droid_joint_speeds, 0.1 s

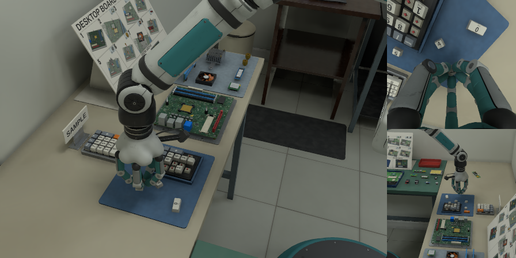R joints -32 61 75 0 44 -47, 600 345 62, 0 0 -100, 19 98 0, 14, tips 0 -15 147, 15 -5 146, 9 13 146, -8 12 146, -13 -4 146. Torso joints 778. Camera 206 845 749, 36 -68 -64, -87 -49 3

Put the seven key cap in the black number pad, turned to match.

[0.08, -0.07, 0.14, -0.01, -0.07, 1.59, 1.00, 0.000, 0.000, 0.000, 0.000, 0.000, 0.000, 0.000, 0.000, 0.000, 0.000, 0.000, 0.000, 0.000, 0.000, 0.000, 0.000]
